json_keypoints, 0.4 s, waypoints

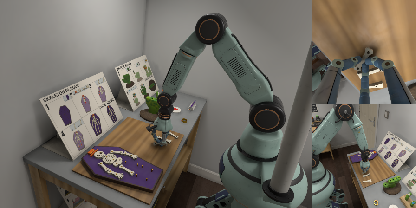R 373 -21 30, -1 0 -100, 53 -85 0, 7, tips 0 -15 146, 8 7 144, -5 7 145. Base. Camera 152 803 695, 28 -84 -47, -92 -37 11
{"arm": {"points": [373.4, -20.5, 150.3, 365.7, -9.4, 30.3, 379.9, -32.3, 30.3], "thumb": [0.0, -15.5, 146.4], "index": [8.3, 6.7, 144.1], "middle": [-4.9, 6.6, 145.0]}, "base": [0.0, 0.0, 0.000]}

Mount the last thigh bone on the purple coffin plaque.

{"arm": {"points": [386.2, 24.2, 188.0, 381.2, 32.8, 68.0, 390.3, 14.9, 68.1], "thumb": [0.0, -5.1, 142.1], "index": [2.5, 1.1, 140.2], "middle": [2.7, -1.6, 139.4]}, "base": [-0.1, -0.1, 0.000]}
